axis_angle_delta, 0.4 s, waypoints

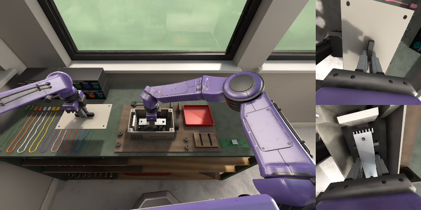R 514 -16 92, 0 0 -100, 100 -10 0, 39. L 537 319 180, 0 0 -100, 100 -9 0, 13. Base. Head -6 52. Camera 125 -7 727, 62 -6 -78, -10 -100 0

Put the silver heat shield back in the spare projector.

right position: 0.0 0.0 0.0; gripper: 5.4
left position: 0.0 0.0 0.1; gripper: 0.7
